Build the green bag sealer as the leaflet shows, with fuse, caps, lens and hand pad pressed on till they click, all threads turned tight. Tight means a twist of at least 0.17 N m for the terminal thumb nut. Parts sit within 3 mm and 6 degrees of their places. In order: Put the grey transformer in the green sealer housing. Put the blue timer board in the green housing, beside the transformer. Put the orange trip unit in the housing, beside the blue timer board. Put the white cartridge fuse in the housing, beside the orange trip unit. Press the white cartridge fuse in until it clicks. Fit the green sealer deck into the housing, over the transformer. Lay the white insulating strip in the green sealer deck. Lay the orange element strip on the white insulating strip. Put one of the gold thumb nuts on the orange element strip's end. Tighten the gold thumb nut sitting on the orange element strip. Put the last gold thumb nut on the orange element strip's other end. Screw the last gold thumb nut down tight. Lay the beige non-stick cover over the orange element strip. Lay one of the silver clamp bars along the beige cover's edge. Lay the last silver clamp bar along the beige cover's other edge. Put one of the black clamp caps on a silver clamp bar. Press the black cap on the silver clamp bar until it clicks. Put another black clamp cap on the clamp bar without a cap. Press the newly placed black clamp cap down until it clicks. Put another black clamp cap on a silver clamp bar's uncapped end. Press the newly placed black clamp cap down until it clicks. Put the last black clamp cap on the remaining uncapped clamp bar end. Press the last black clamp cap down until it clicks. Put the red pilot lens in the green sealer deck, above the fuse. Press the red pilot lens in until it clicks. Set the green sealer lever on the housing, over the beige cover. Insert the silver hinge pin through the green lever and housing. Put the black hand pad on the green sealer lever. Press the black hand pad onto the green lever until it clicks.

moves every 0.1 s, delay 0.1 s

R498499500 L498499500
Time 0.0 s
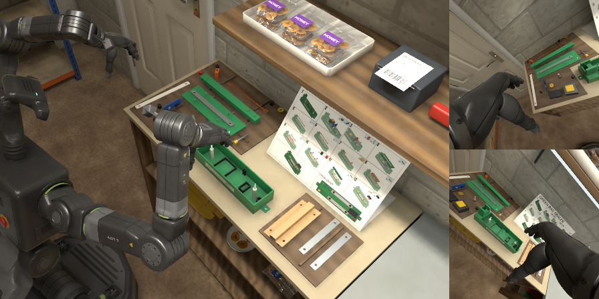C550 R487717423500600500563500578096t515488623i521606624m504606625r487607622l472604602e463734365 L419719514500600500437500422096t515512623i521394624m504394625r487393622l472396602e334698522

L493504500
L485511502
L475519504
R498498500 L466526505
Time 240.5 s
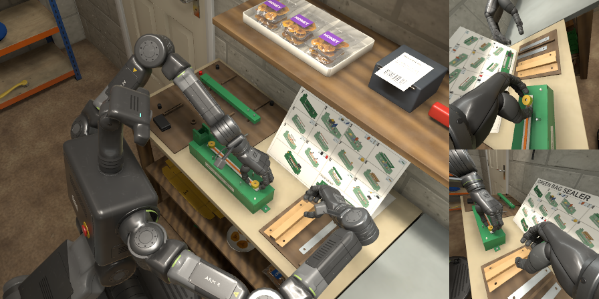C550 R561763411453585523517483597035t515522624i521572625m504572625r488573622l472574609e523742328 L524778442499600501404499527031t515476624i524430625m506430625r491460565l478461560e450690495

L499501501500451499500i500499500e516509483
L500501499500445499500t500495500i500505500m500505500e528525489
L500501499500440500500t500491500i500510500m500509500e537538489
L498501499500445500500t500496500i500501500m500501500l501500499e537543489
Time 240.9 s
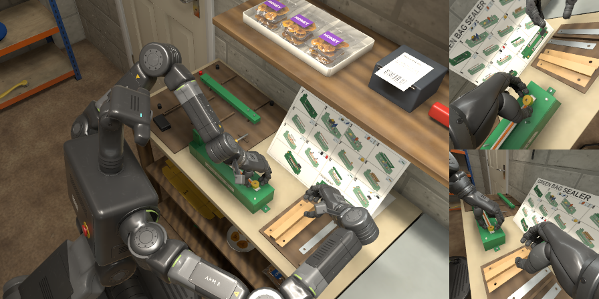C550 R561763411454586523517483597035t515522624i521572625m504572625r488573622l472574609e524742328 L525778442500600500409500459026t515474624i524432625m506433625r491460565l478461560e455692487

L497501499500457500500t500501500i500500501m500501500l501500500e530540491
L498500500500480500500i500503500m500503500e521537505
L498499500500507501500t501495499i500504500m500503500e512535524
Re501501501 L498500501499532501500t502488497i499506498m500505498r499499498l500500498e504541545
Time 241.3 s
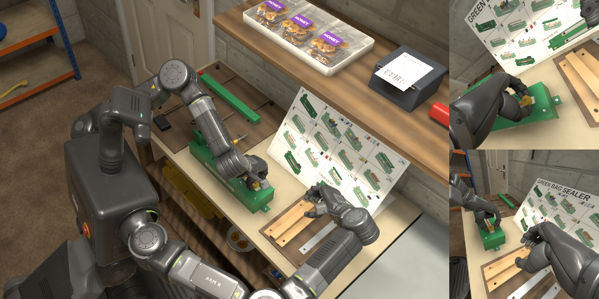C550 R561763411454585523517483597035t515522624i521572625m504572625r488573622l472574609e523742328 L525779441500600501437501423021t515473624i524437626m506437625r491460565l479461560e466707485

L498500501499550501500t502483495i499506497m499506497r500500497e494537555
L498500501499559500500t501486496i499507497l501500497
L498499501500562500500t500488497i499507498r500500497
L499499500500559499500t500487497i499508498r500500497l501499497e481522540
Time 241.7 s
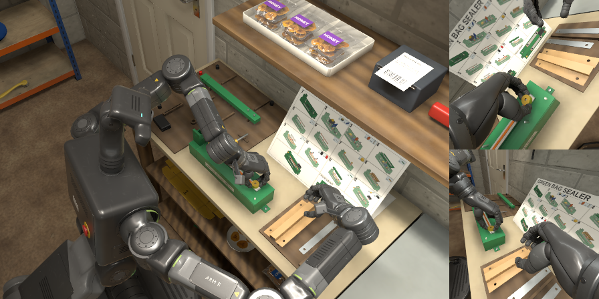C550 R561763411454586523517483597035t515522624i521572625m504572625r488573622l472574609e524742328 L524779442499600500402499481016t516469623i524436625m506439624r491460563l479461557e465720505

L499499500500552499500t499488497
L499499500499548500500r500500497l500500498
L499499500499547500500l500500498
L499499501499547500500
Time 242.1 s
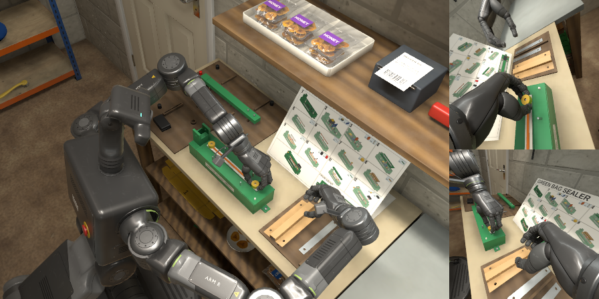C550 R561763411454585523517483597035t515522624i521572625m504572625r488573622l472574609e523742328 L524779442500600501410499543016t515469624i524436625m505438624r491460560l479460554e458729518

L498500501500547500500r499499498l500499498e507523497
L498500500500549500500
L498500500500550500500
L498500500500554500500i498509497r500499499l500499499e524519468
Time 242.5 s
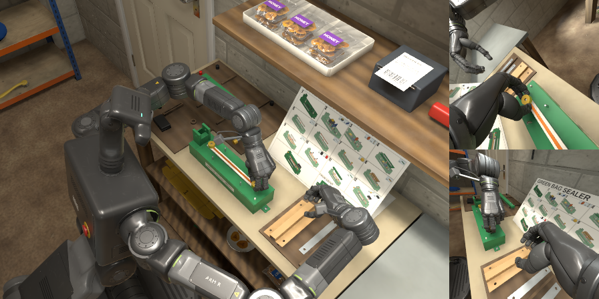C550 R561763411454585523517483597035t515522624i521572625m504572625r488573622l472574609e523742328 L525779442500600501462499593016t515468624i524436625m505438624r490459557l479460552e461738518

L498500500500559500500
L498500500500563500500t500490497i499508498m501505498r500499499e528491445
L498500500500564500500t500493498i499506498m501504499e527480435
L498499501500555499500t500496499i500502500m500501500e521481438
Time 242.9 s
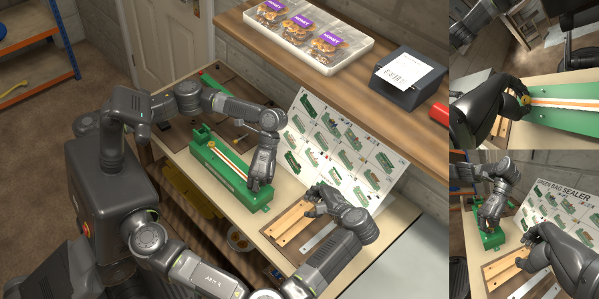C550 R561763411454586523517483597035t515522624i521572625m504572625r488573622l472574609e523742328 L525779442500600500542500591016t514469624i523437625m506438624r490458556l478459551e471743502

L497499501500542500500t501499500i500499500m499500500e514487447
L498499501500517500500t501500500i500498500m499498500
L498498501501491499500t501500500i500497500m500497500
L498498502501466499500t500501499i500497500m500497500e489498540
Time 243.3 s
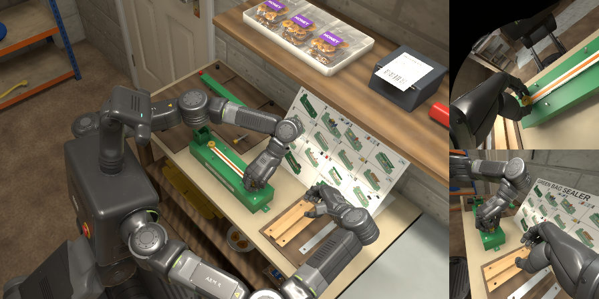C550 R561763411454585523517483597035t515522624i521572625m504572625r488573622l472574609e523742328 L525779441500600499578501563019t515471624i523436625m505438624r490458556l478459551e476736484

L498497502501449500500t500503499i500496500m500496500
L498496502500439500500
L499495501500436499500t500503500r500501501l500500501
L498496500499439499500m500499500e470480543
